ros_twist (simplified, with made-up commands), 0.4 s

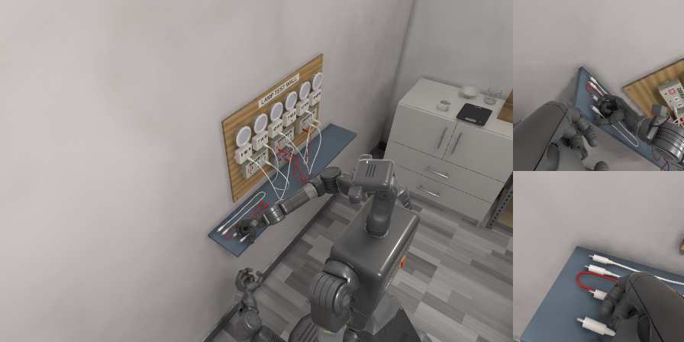R 513 66 881, 3 42 -90, 100 -8 0, 18, tips 17 23 106, 17 68 107, 7 44 74, -10 40 66, -22 39 59. L 313 204 1010, 7 -100 -6, -94 -9 32, 9, tips 18 -30 106, 17 -65 108, 6 -43 74, -10 -40 66, -21 -39 60. Base. Camera -172 703 2149, 49 -54 -68, -77 -64 -5

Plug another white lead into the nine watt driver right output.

right_twist: {linear: {x: 0.001, y: -0.002, z: -0.007}, angular: {x: 0.00, y: -0.01, z: 0.00}}
right_gripper: {position: 0.008}
right_thumb: {thumb_x: 0.000, thumb_y: 0.009, thumb_z: -0.005}
right_index: {index_x: 0.006, index_y: -0.025, index_z: -0.010}
right_middle: {middle_x: 0.000, middle_y: 0.000, middle_z: -0.005}
right_ring: {ring_x: 0.000, ring_y: 0.000, ring_z: -0.005}
right_little: {little_x: 0.000, little_y: 0.000, little_z: 0.000}
left_twist: {linear: {x: 0.001, y: 0.000, z: 0.000}, angular: {x: 0.00, y: 0.00, z: 0.00}}
left_gripper: {position: 0.010}
left_thumb: {thumb_x: 0.000, thumb_y: 0.000, thumb_z: 0.000}
left_index: {index_x: 0.000, index_y: 0.000, index_z: 0.000}
left_middle: {middle_x: 0.000, middle_y: 0.000, middle_z: 0.000}
left_ring: {ring_x: 0.000, ring_y: 0.000, ring_z: 0.000}
left_little: {little_x: 0.000, little_y: 0.000, little_z: 0.000}
cmd_vel: {linear: {x: 0.000, y: 0.000}, angular: {z: 0.000}}
